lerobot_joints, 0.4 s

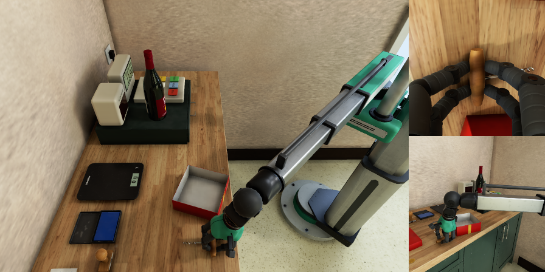R joints -88 220 254 -12 -77 45, 130 1009 17, 22 23 -95, 67 67 31, 15, tips 18 -14 145, 18 16 146, -18 16 146, -18 -15 145. Torso joints 831. Camera -72 1272 811, 49 -52 -70, -72 -69 1
{"j1.pos": -88.4, "j2.pos": 220.2, "j3.pos": 253.9, "j4.pos": -12.5, "j5.pos": -76.6, "j6.pos": 45.0, "grip.pos": 12, "thumb_x.pos": 18.4, "thumb_y.pos": -14.4, "thumb_z.pos": 144.8, "index_x.pos": 18.4, "index_y.pos": 16.2, "index_z.pos": 145.7, "middle_x.pos": -18.4, "middle_y.pos": 15.7, "middle_z.pos": 146.2, "ring_x.pos": -18.4, "ring_y.pos": -14.7, "ring_z.pos": 144.8, "t1.pos": 830.7}

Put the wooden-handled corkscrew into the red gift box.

{"j1.pos": -91.2, "j2.pos": 198.3, "j3.pos": 231.8, "j4.pos": -26.1, "j5.pos": -67.0, "j6.pos": 51.5, "grip.pos": 0, "thumb_x.pos": 18.4, "thumb_y.pos": -6.7, "thumb_z.pos": 142.1, "index_x.pos": 18.4, "index_y.pos": 2.9, "index_z.pos": 140.7, "middle_x.pos": -18.4, "middle_y.pos": 0.9, "middle_z.pos": 140.3, "ring_x.pos": -18.4, "ring_y.pos": -2.1, "ring_z.pos": 140.0, "t1.pos": 830.9}
